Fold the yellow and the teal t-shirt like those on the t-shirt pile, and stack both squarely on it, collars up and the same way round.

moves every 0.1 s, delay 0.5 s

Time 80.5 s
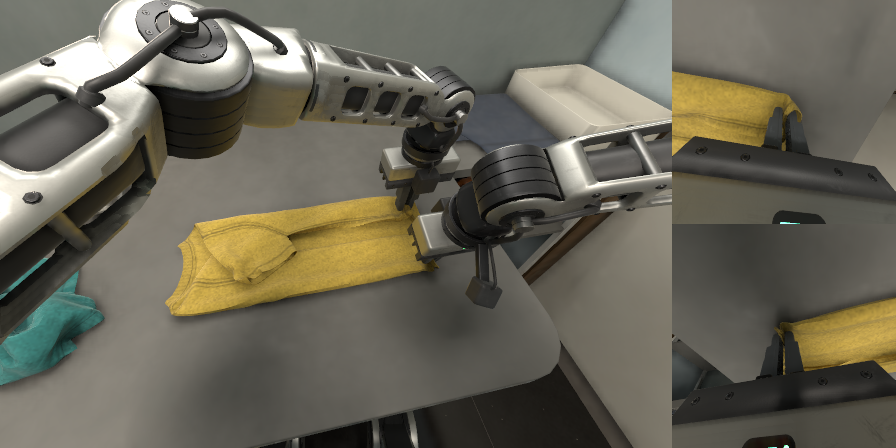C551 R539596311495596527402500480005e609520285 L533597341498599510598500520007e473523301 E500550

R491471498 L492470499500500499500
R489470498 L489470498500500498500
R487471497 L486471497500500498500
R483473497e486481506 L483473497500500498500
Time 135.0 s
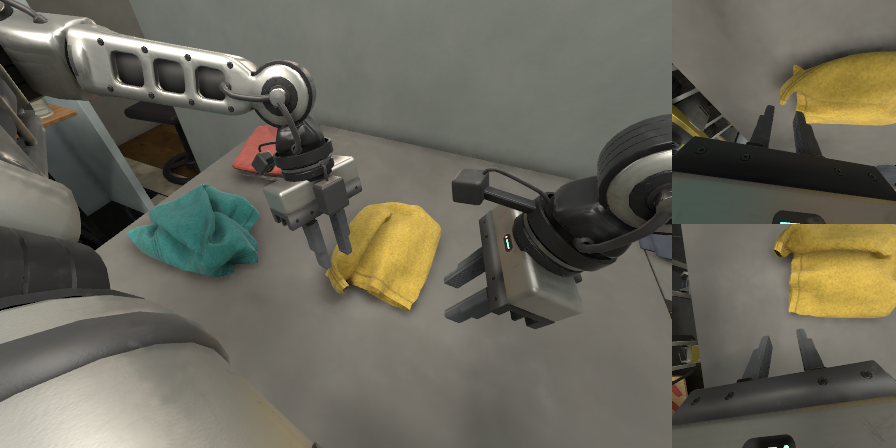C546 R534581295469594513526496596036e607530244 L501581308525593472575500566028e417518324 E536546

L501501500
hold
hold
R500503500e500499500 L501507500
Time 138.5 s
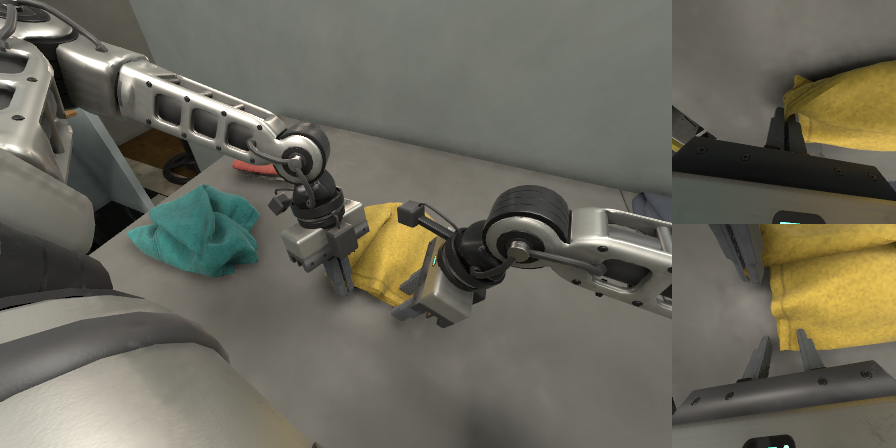C546 R526597302466593515540500591036e601539250 L504595306525593472575500566003e422521328 E536546

hold
R501501501500500500496
R501501502
R501501502500500500496
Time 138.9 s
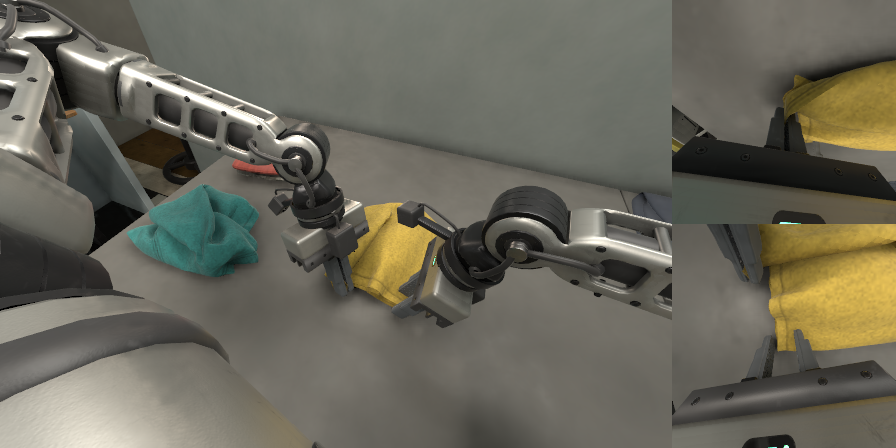C546 R526598302466593515540500591028e601539250 L504595306525593472575500566003e422521328 E536546

R500501501
R500501501500500500496
R500502502
R500502502499500500497
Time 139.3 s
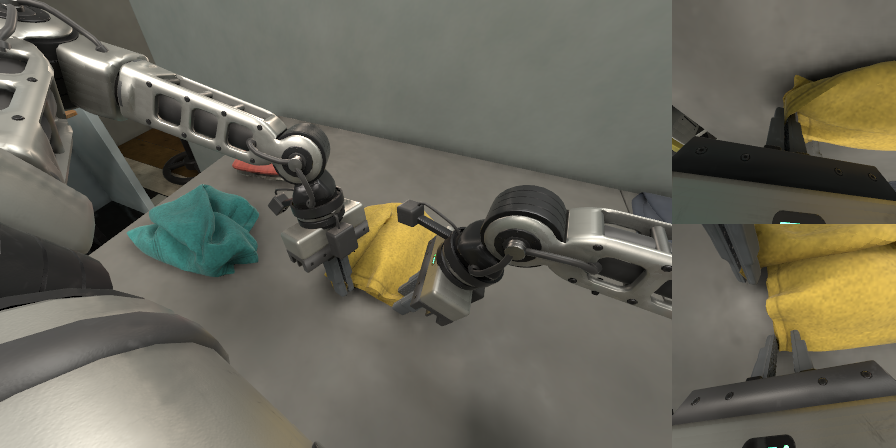C546 R526598303466593515540500591020e601539250 L504595306525593472575500566003e423521328 E536546

R501501502
R501502501500500500497
R501502501
R501502501
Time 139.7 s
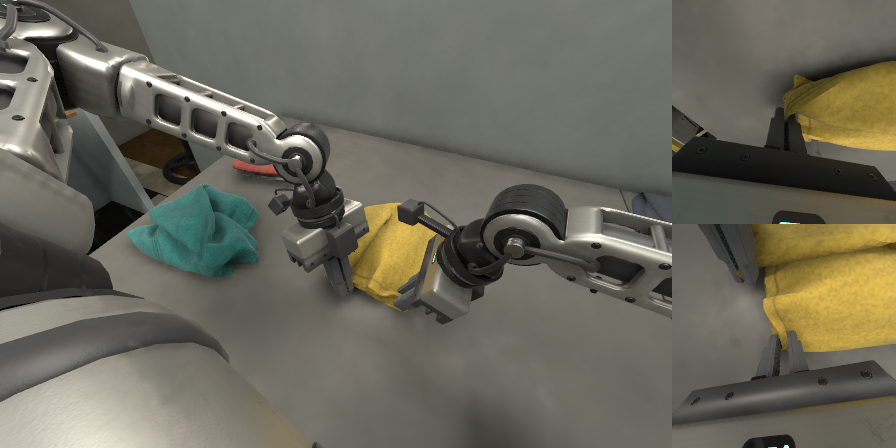C546 R526598303466593515540500591012e601540250 L504595306525593472575500566003e423521328 E536546

R501502502
R500503502
hold
hold
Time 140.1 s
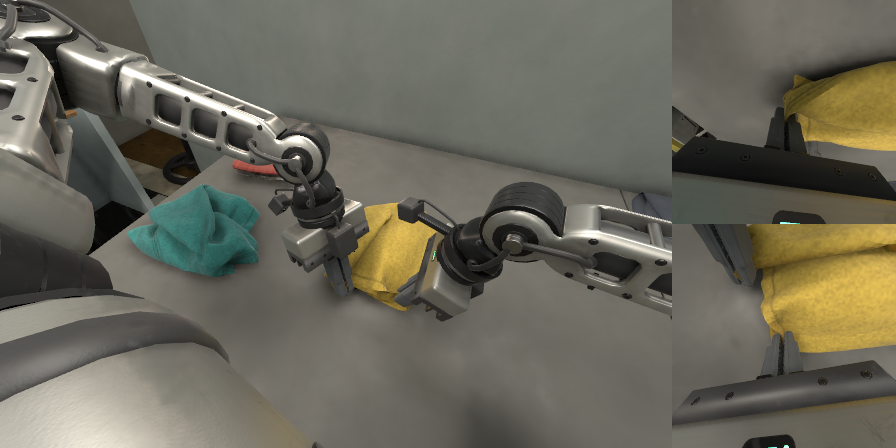C546 R526598304466593515540500592004e601540250 L504595306525593472575500566003e423521328 E536546

R501498500 L499495502498498498500
R502492500 L497490504497496497500
R502485501 L496485507496495496500
R503481501 L495482508495494495500
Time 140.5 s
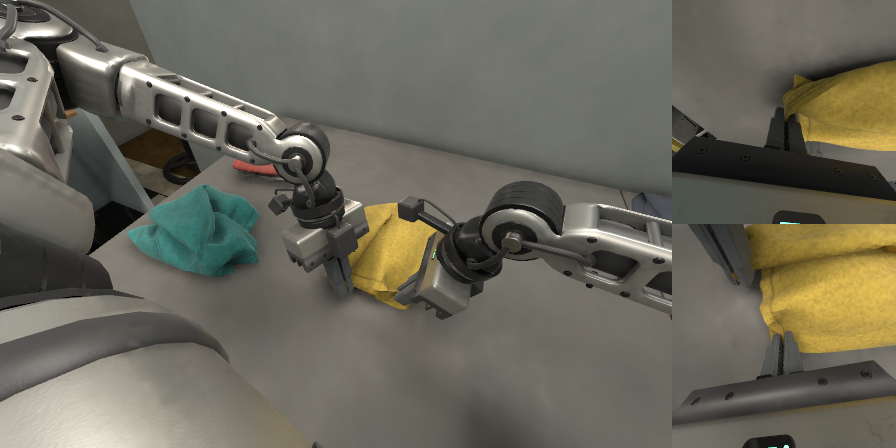C546 R526598305466593515540500592004e600540251 L504595306525593472575500566003e423521328 E536546

R504478502 L495479511494492494500
R504477502 L495477514494491494500
R505476503 L495477516494492494500
R506477504499500499500 L495478516495494494500
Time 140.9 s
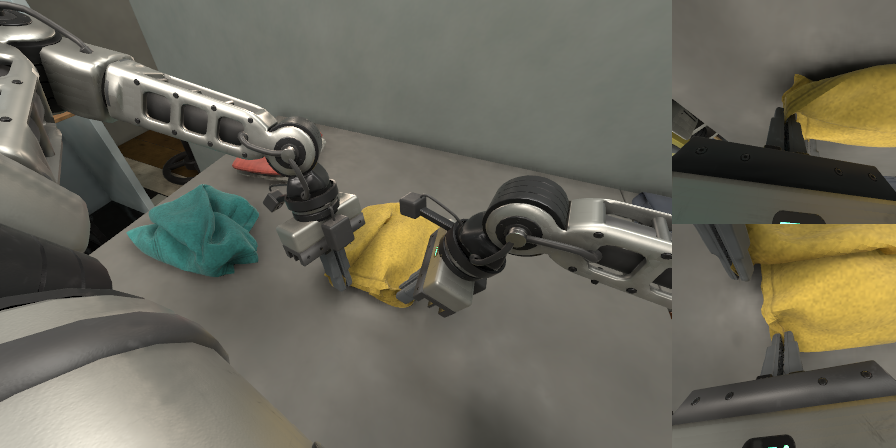C546 R527595305466593515540500591004e601538250 L503591307530591470572499569003e417522325 E536546

R508477506499500498500 L495479517496494495500
R508478508499500498500 L496479518496494495500
R508479509499500498500 L497480519497495494500
R509479510498500497500 L497482521497495495500
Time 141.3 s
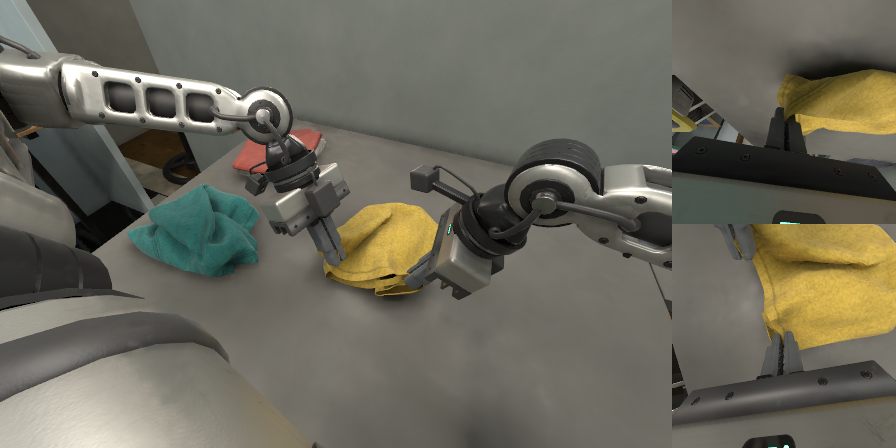C546 R529585306466593515540500591004e602533250 L501581313542584466563500578003e407525318 E536546

R510480512 L497482522497495495500
R511481513499500498500 L497482522497495495500
R511481513499500498500 L498483522497495495500
R511481514499501498500 L498484523497495495500
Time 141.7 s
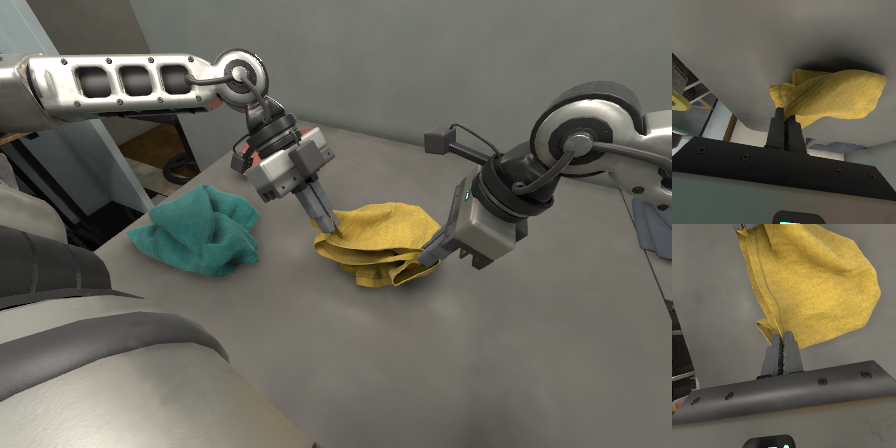C546 R532576308468594514540500591004e601529251 L499573320550579466557499582003e404527314 E536546

R512483515499501498500 L499484523497495496500
R512483516500500497500 L499484523497495496500
R511484514 L499486522498496496500
R510487513499500498500 L499489520498496496500
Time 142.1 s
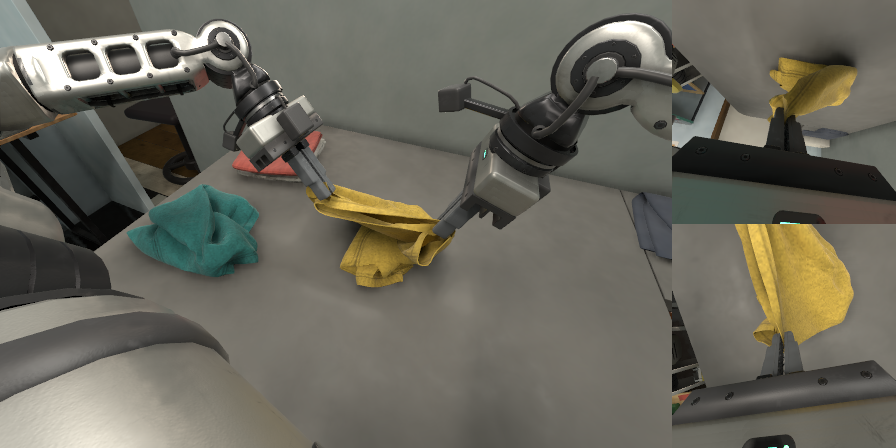C546 R537566314472595512540501591004e598522253 L497564331560572466550499587003e402527313 E536546

R510490511 L499491516499497497500
R507492508 L498494513499498498500
R505496504 L499497507
hold
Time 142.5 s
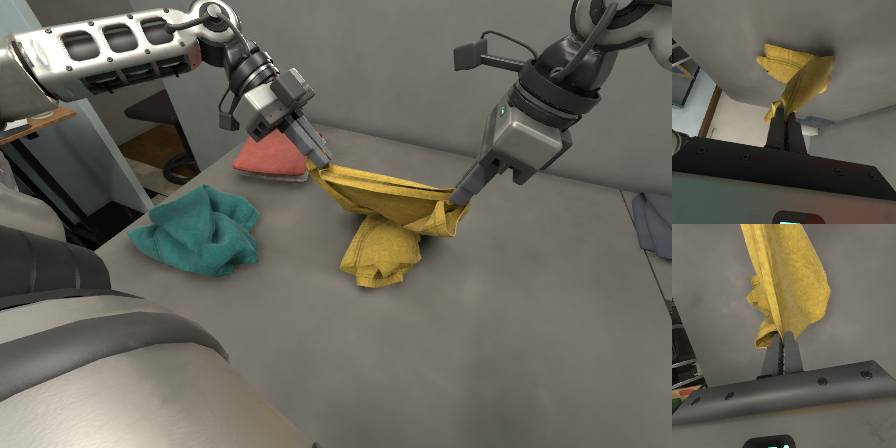C546 R542559321475596511541500591004e595518255 L497558341567567467544500590003e404526314 E536546

L499500501
hold
hold
hold
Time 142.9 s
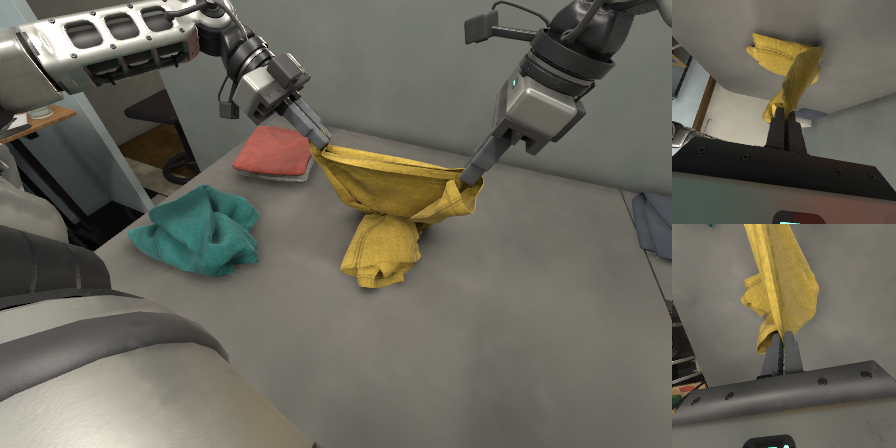C546 R544555325475596510541501591004e592516257 L497555346571563468541500591003e405526315 E536546

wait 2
R502493499 L500495499
R503485498 L502487498
R503478497500500499500 L504479497
R504473498501500499500 L505474497501499501500
R505467498504500500500 L505470497503499500500
R505464497506500500500 L506466497506500498500
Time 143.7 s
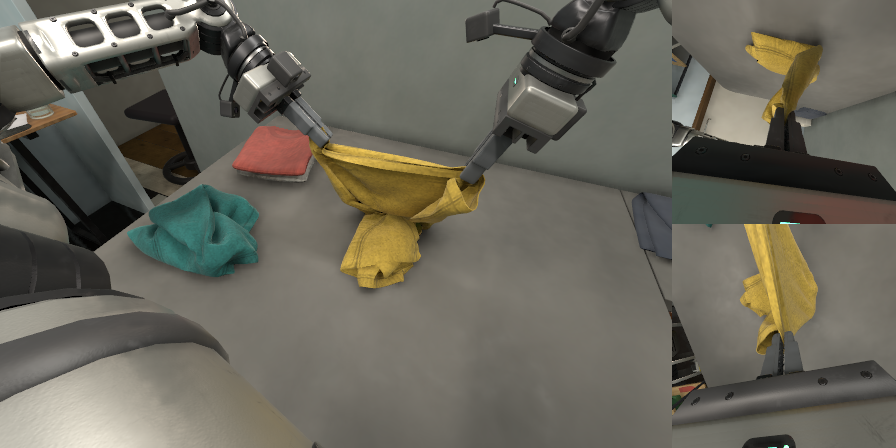C546 R544555325475596510541501591004e592516257 L497554346571563468541500591003e405525315 E536546

R506463497507499500500 L507464497507500498500
R506462498508499500500 L506464497506500498500e504486501
R506463498508500500500 L506464498506500497500e504486501
R505463498508499501500 L506463498507499497500
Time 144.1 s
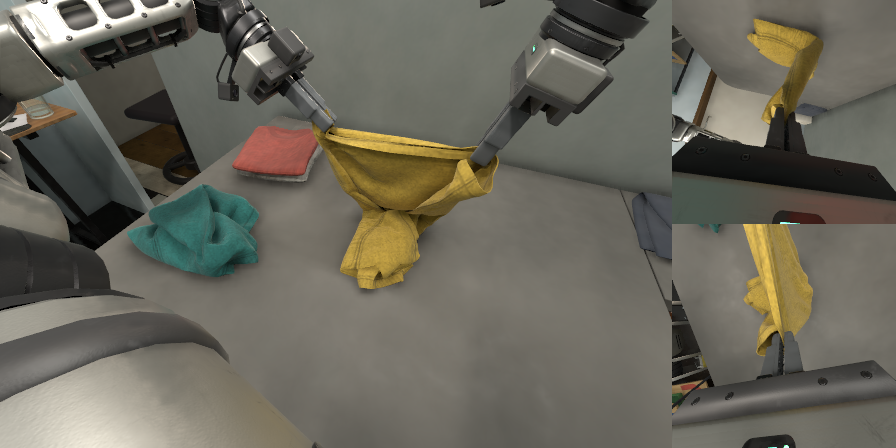C546 R545544324476596512541499591004e591510256 L499544345571564469541499591003e406523316 E536546

R506463498508499501500 L506464498507499498500
R507463498508499500500 L507463498507500498500
R506463498508499500500 L506463498506500497500
R506463499508499501500 L505463499506500497500
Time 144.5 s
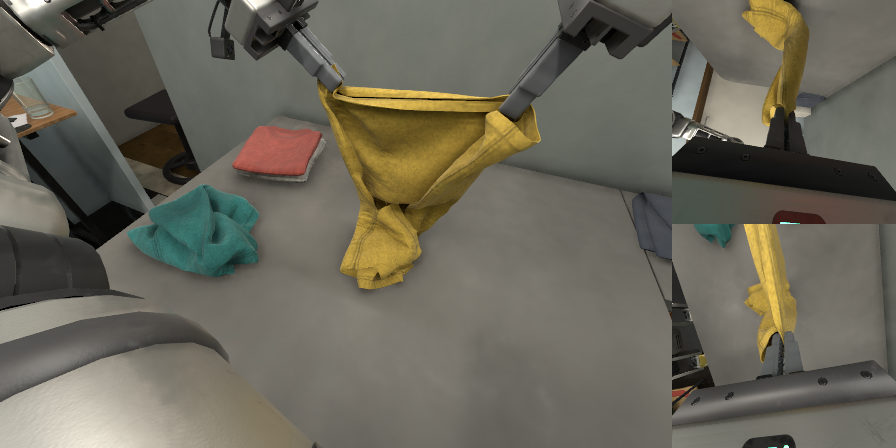C546 R548528323475594523540489591004e593503252 L502529344573564475541489591003e408518317 E536546

R507463499508499501500 L505463500507500497500
R508464499508500501500 L506463500507499498500
R507464499508500500500 L505463500506499498500
R507464499508499500500 L505464500506500497500
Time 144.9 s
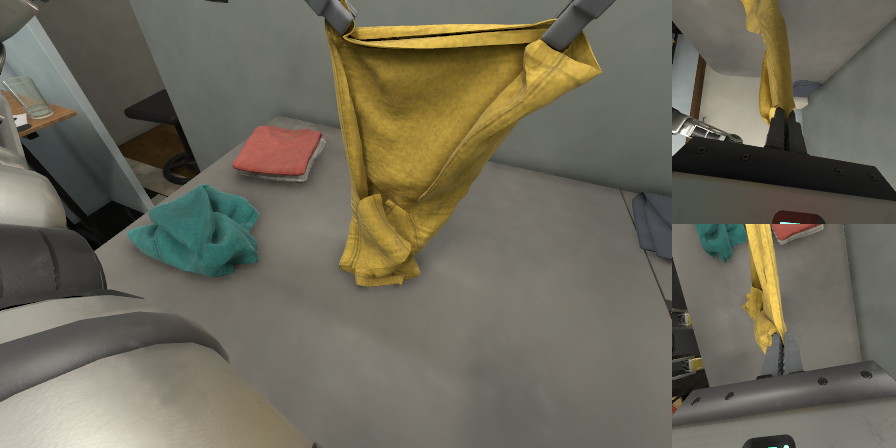C546 R550512323474590533538478590004e593497248 L505512343575563482540478589003e411513318 E536546

R507467499507499501500 L504467501506500497500e510481498
R507471500506499501500 L503470501505500498500
R506477500505500500500 L502475501504499499500
R504483500504500500500 L501482501503499499500
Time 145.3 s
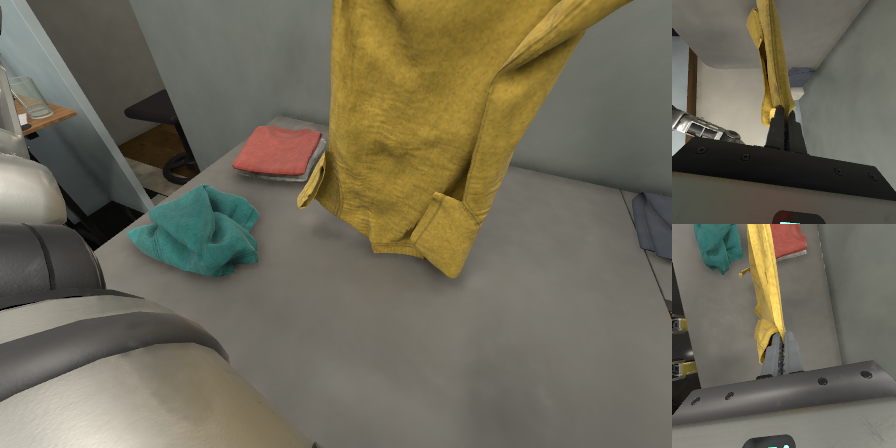C546 R553496322472585544538468587004e591491245 L508496342578562488538469587003e416505320 E536546

R502491500 L500490501502500499500
hold
hold
hold
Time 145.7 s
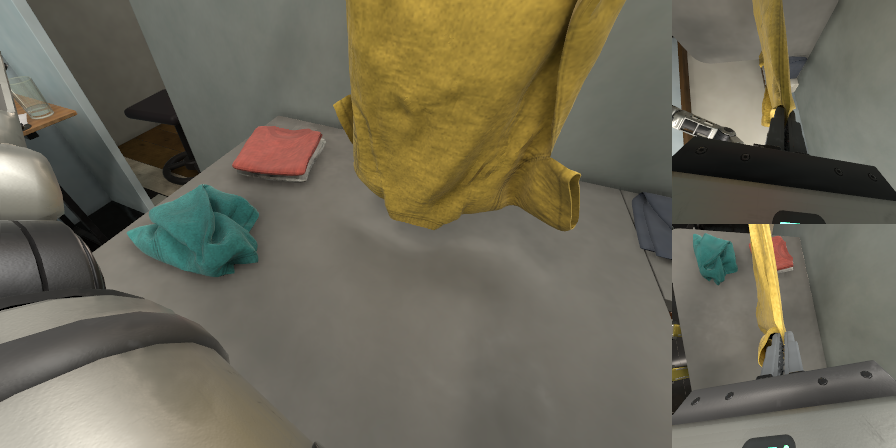C546 R555483322470581551537461584004e589488244 L509483343580560492537461584003e420499319 E536546

R501501499
E493495
E472478
E444455
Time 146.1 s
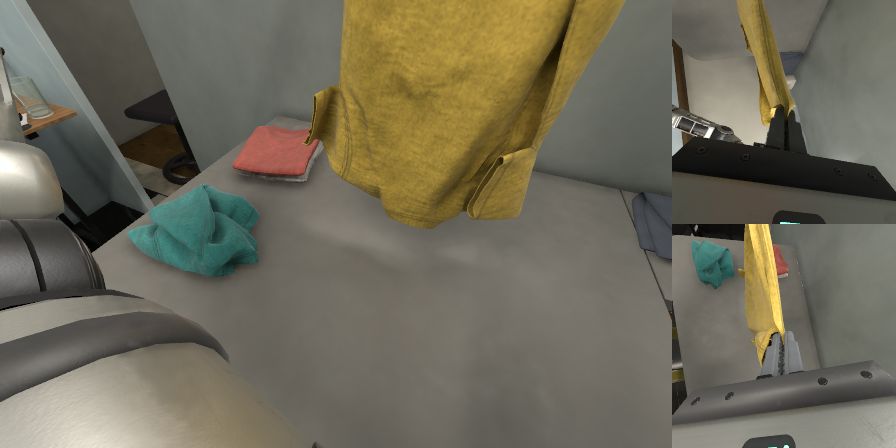C546 R556478322469578554537458583004e588486243 L510478343581559494537458583003e422497319 E536546

E424439
E425439
E448457
hold
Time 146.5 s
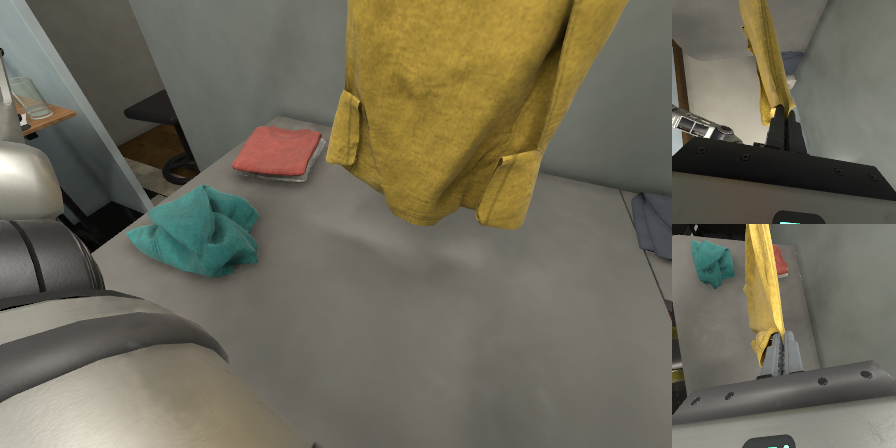C546 R555478323469578554536458583004e588486244 L508478343581559495536458584003e421497317 E535545

hold
hold
hold
hold
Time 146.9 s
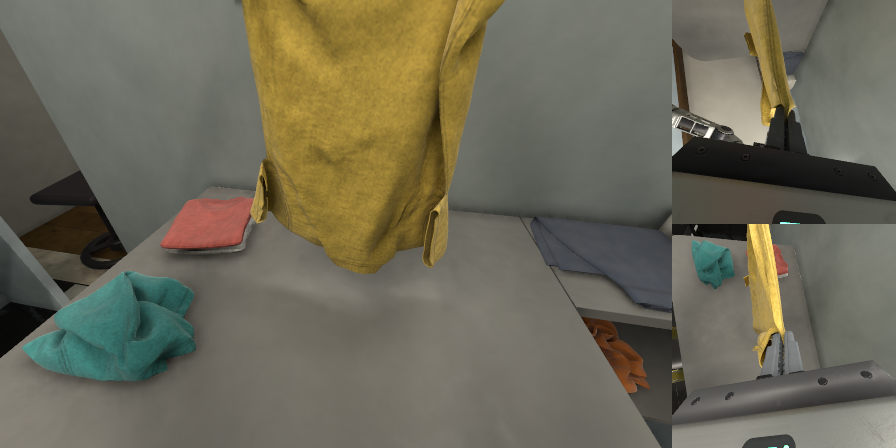C532 R525484332454578542510458590004e580491267 L475484337579559519510458590003e398502288 E518531

hold
hold
hold
hold
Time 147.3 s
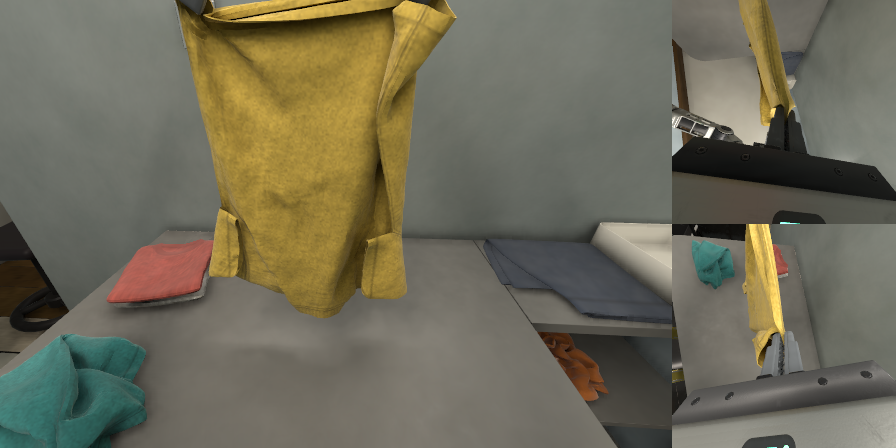C529 R519485333452578539505458590004e577493271 L468485335578559523504458591003e395504282 E514529

hold
hold
hold
hold
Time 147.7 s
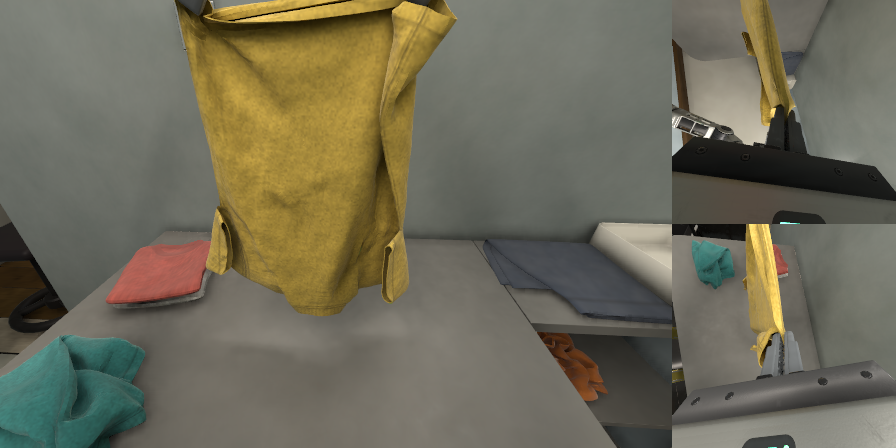C529 R519485333452578539505458590004e577493271 L468485335578559523504458591003e395504281 E514529

hold
hold
hold
hold
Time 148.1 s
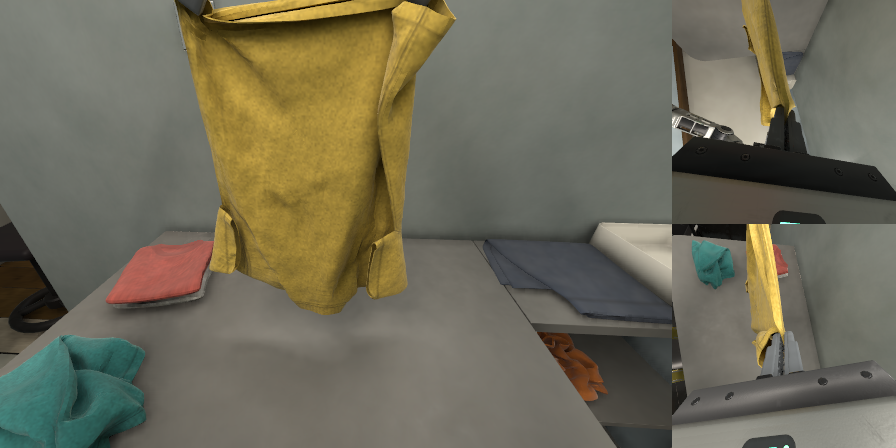C529 R519485333452578539505458590004e577493271 L468485335578559523504458591003e395504281 E514529

hold
hold
hold
hold
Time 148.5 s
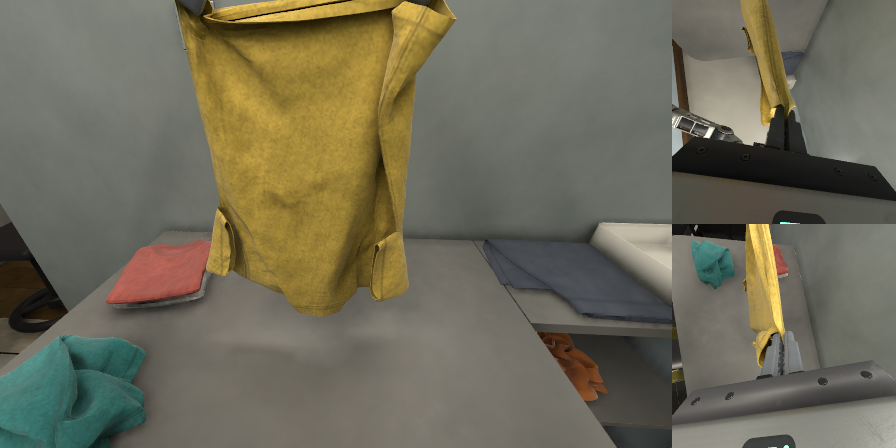C529 R519485333452578539505458590004e577493271 L468485335578559523504458591003e395504281 E514529

hold
hold
hold
hold
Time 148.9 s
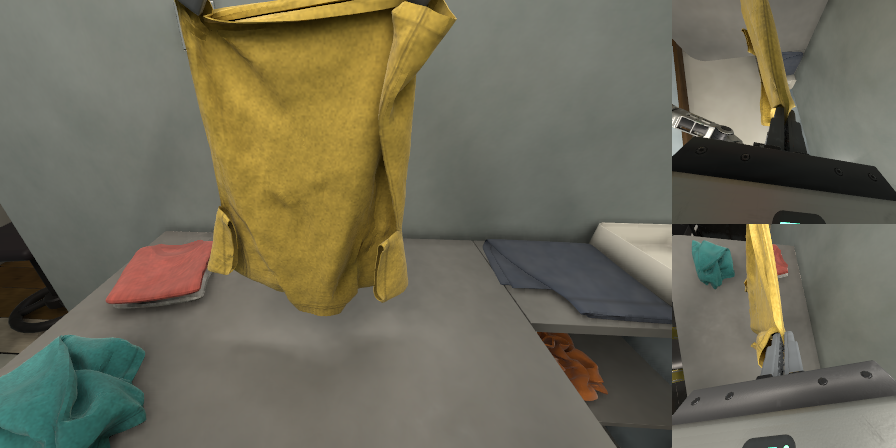C529 R519485333452578539505458590004e577493271 L468485335578559523504458591003e395504281 E514529

hold
hold
hold
hold
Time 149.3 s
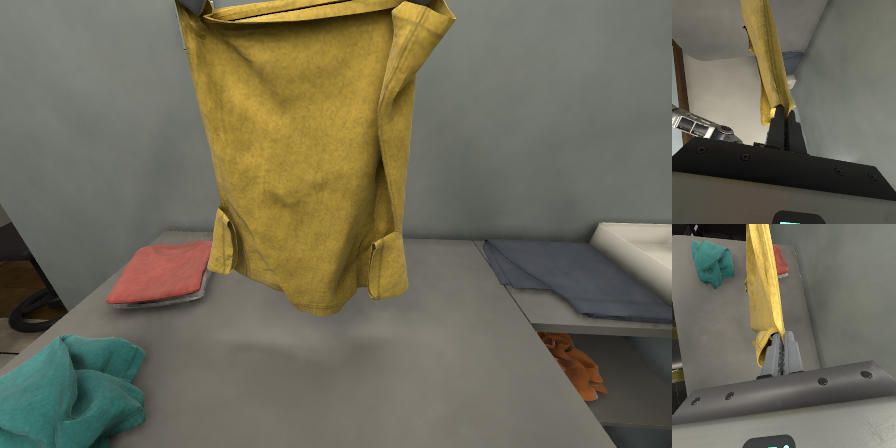C529 R519485333452578539505458590004e577493271 L468485335578559523504458591003e395504281 E514529

hold
hold
hold
hold
hold
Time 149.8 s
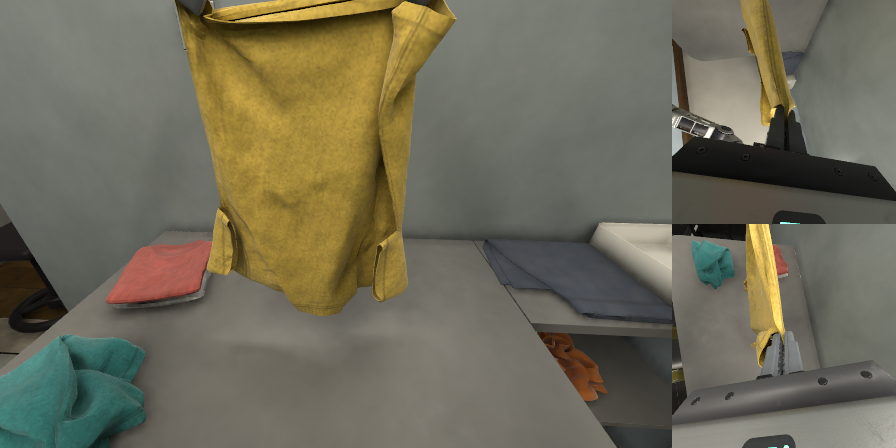C529 R519485333452578539505458590004e577493271 L468485335578559523504458591003e395504281 E514529

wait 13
Re501497498
Re502492493
Re503487488
R501500500e502486487
Re500486487
Re499486486
Re498486486
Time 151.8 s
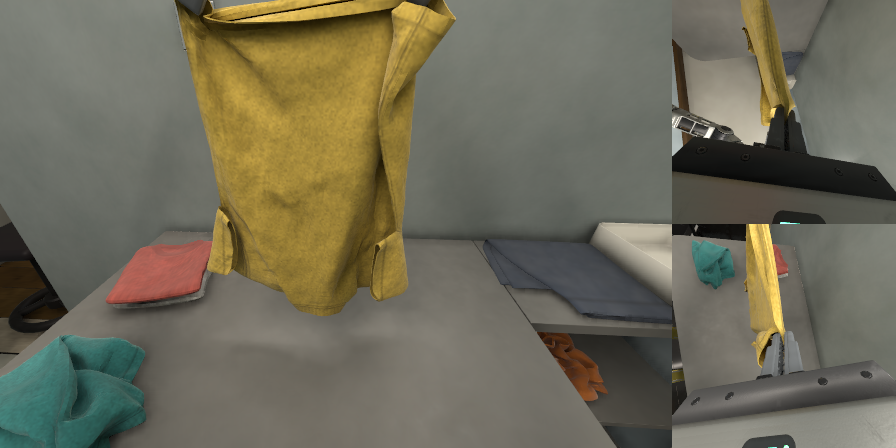C529 R519485333452579539505458590004e577491269 L468485335578559523504458591003e395504281 E514529

Re497486487
Re496487487
Re494487487
Re492488488
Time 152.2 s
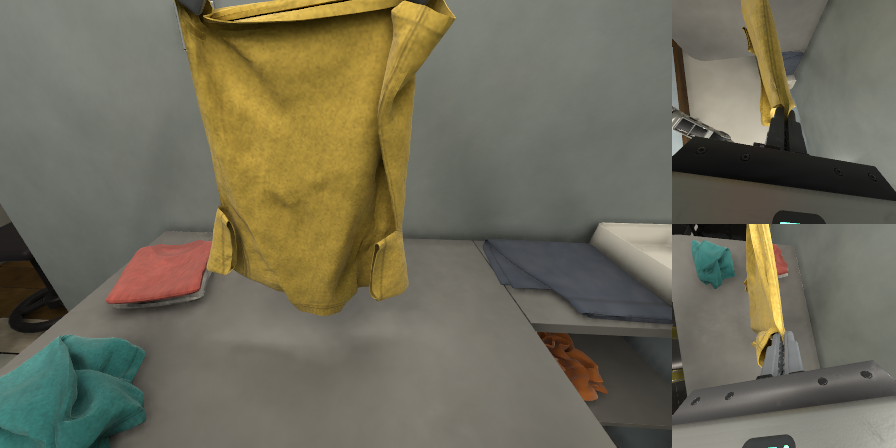C529 R519485333452579539505458590004e578485264 L468485335578559523504458591003e395503281 E514529

Re491489488
Re490489488
R502501499e491490489 L499501499
R502501493498501499500e498494492 L499501493498499501500
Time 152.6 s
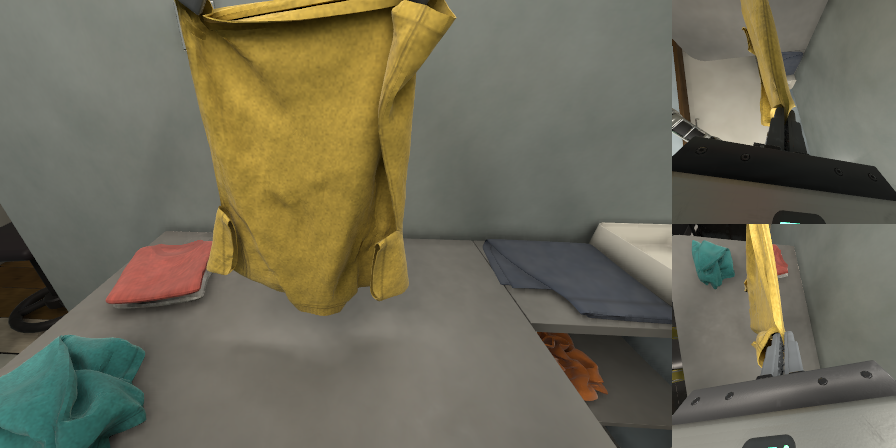C529 R519485333452578539505458590004e576481259 L468485335578559523504458591003e395504281 E514529

R502501486496501499500 L500502486497499501500
R503501479495500500500 L501502478495500501500
R503502473493500500500 L501501473493500501500
R503502468491500500500 L501501468492500501500
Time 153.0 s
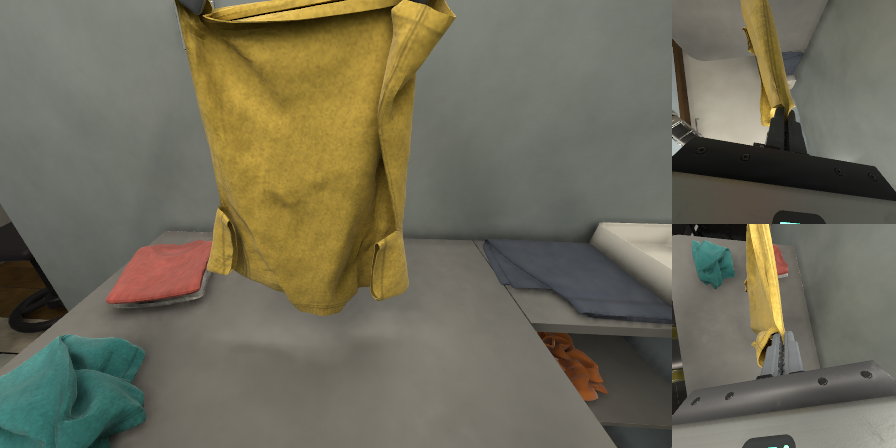C529 R519485333452578539505458590004e572475253 L468485335578559523504458591003e395504281 E514529

R503502465490500500500 L501502465491500501500
R503502464489500501500e508494481 L501502464489500501500
R503503464488501501500e506494481 L501502464488500501500
R503504464487501500500e507497485 L502503463488500502500
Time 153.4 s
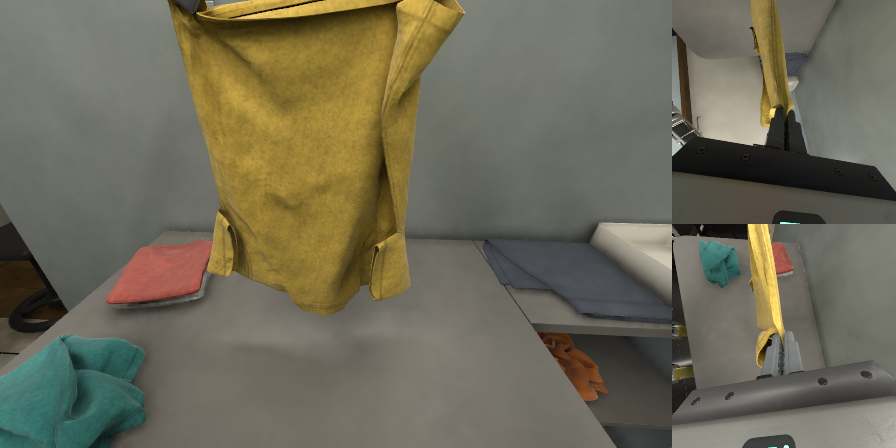C529 R519485326452581535505463593004e575473248 L469485328577561520504463593003e393504279 E514529

R504504464486500500500e508499488 L502504464487500502500
R504505464485500501500e508499491 L502505464485500502500
R503506466483500501500 L502506466483501502500
R503507472482500500500 L502507472483501502500
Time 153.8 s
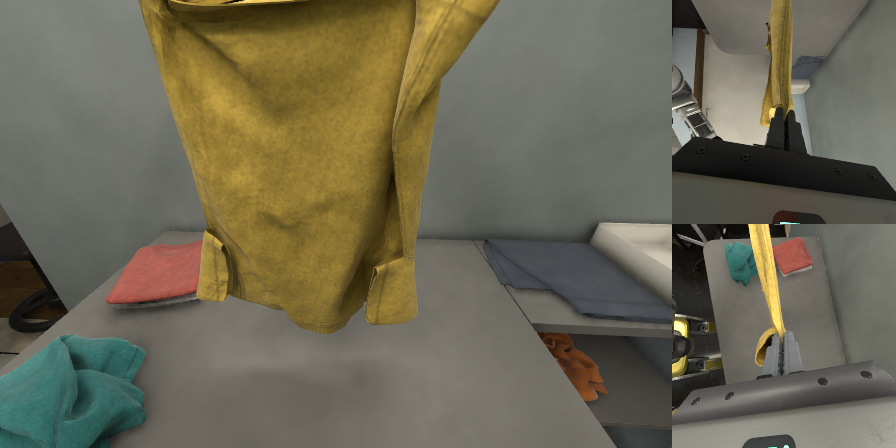C529 R520485311451584523505476597004e579471241 L470486313576563512504477597003e390505276 E514529

R503508479482500500500 L501508478483500502500
R502510486483500501500 L500511485483500503500
R501514492485500501500 L500515492485500503500
R501524500491500500500e505504507 L500523500491501503500
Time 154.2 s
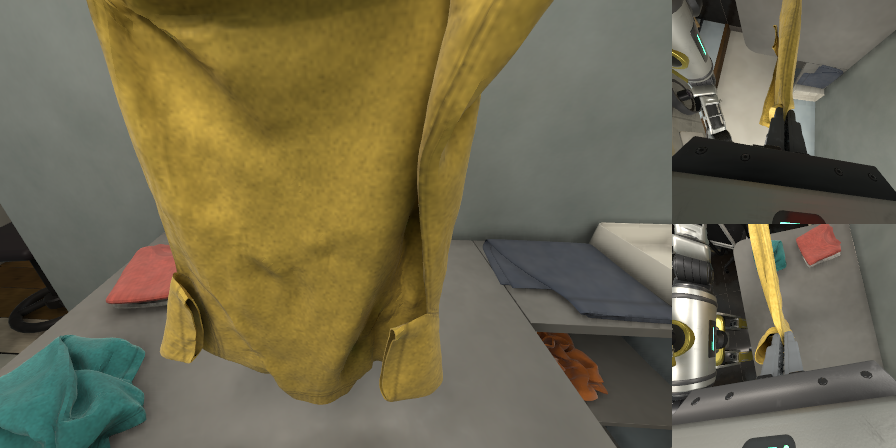C529 R521487297450586508505493600004e582471237 L471487300575566501504494600003e389505274 E514529

R501532505e507504503 L499531505
R501534508500500499500e508505503 L499534508500501502500
R502533513502500499500e506506506 L500533513502500503500
R503529520503500499500e503506510 L501529519504500503500
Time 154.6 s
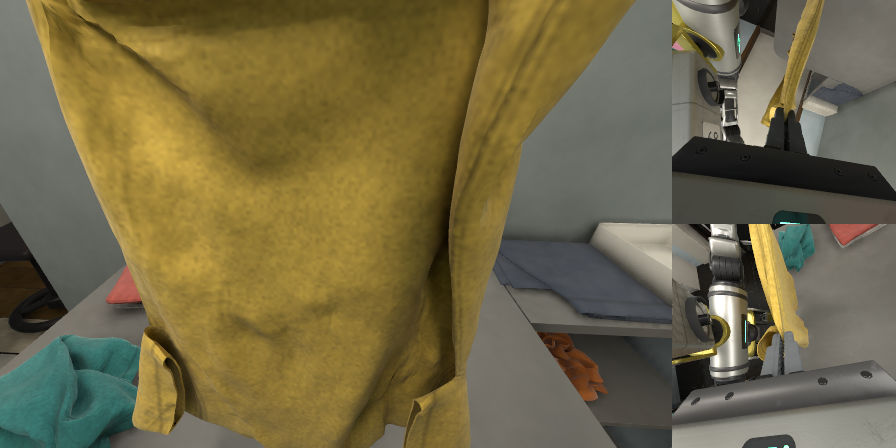C529 R522489288450585487505518598004e584472238 L472490290573566485504518598003e389506274 E514529

R503526525504500498500e499505513 L501525525505501503500
R502523528504500498500e496505516 L501522528505501503500
R502520530505500498500e494506517 L501521530505500502500
R503519531505500498500e494507518 L502519531505500502500
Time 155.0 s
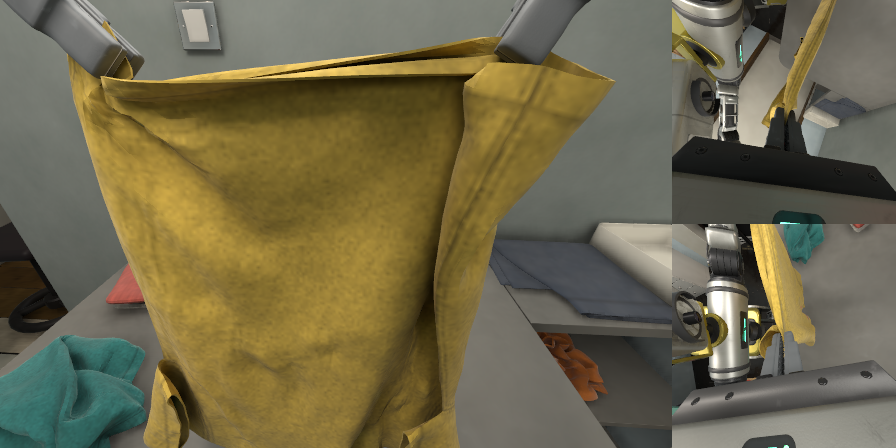C529 R522503290450584482505524597004e587475241 L472503292571567480505524597003e386513275 E514529

R503520531504500498500e493508518 L502519531505500502500
R503520531504501499500e493508518 L502520530505500502500
R502521529505500499500e494508517 L501521529505500502500
R502523528506500499500 L501522528506500502500
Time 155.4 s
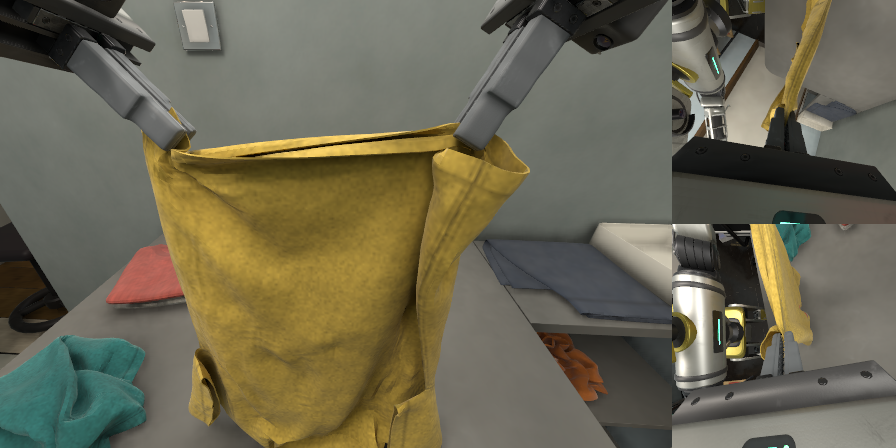C529 R523513301451586487505518598004e586477247 L473513303568571484505517598003e387514277 E514529

R503526527506501498500 L502524527506500502500
R503526526506501498500 L502526526506500502500e502502504
R502526526507500499500 L501526526507499502500e502502504
R502527525507500499500 L501526525507499501500e502504505
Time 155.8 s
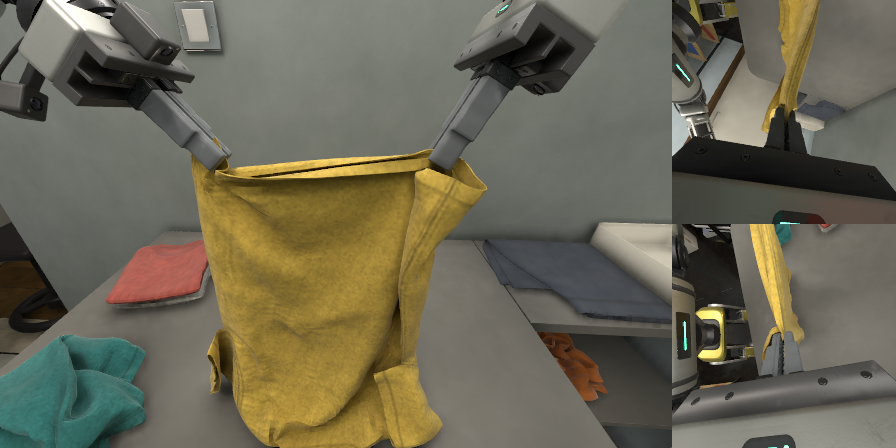C529 R523520314452588493505510599004e583480255 L474521316567574489505510599003e389514281 E514529

R502527525506500499500 L501527525507500501500
R502528525506500499500 L501527525507500502500
R502528524506501499500 L501527524507500502500
R503528524506501499500 L501527524507500502500
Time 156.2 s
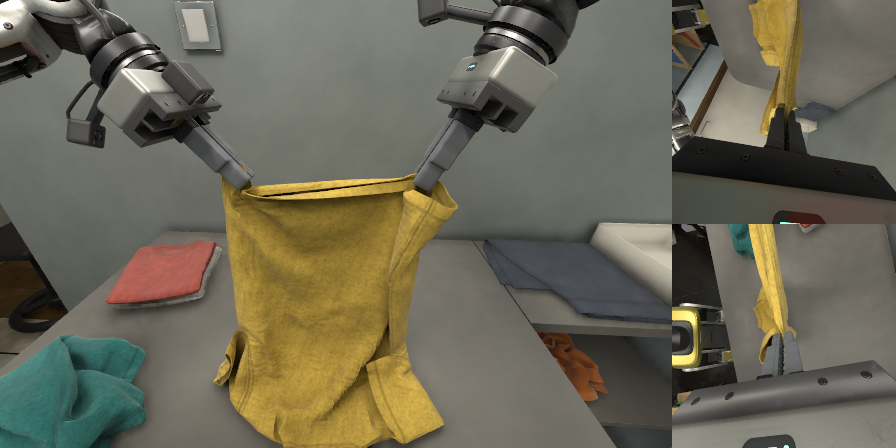C529 R524530325454589502505501600004e582484261 L475531328565576496505501600003e390515283 E514529

R502528524507500499500 L501527524507499502500
R502528524507500499500e495512512 L501527524507499501500
R502528523507501498500 L501527523507499501500
R502528523507501498500 L501528523507499502500
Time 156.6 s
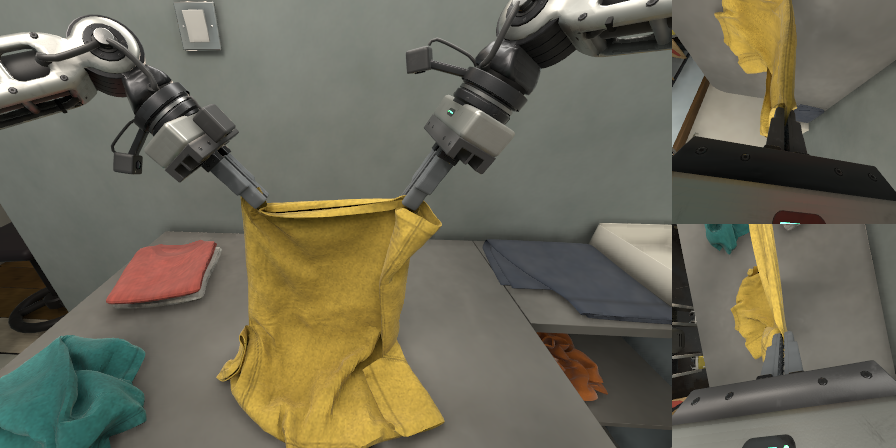C529 R525542336455589510505491599004e581490267 L475542339563577504505491599003e392517287 E514529

R502528523507500499500 L501528523507499502500
R503529523507500499500 L501528523507499502500
R502529523507501499500 L501528523508499502500
R502529522507501499500 L501528522508499502500
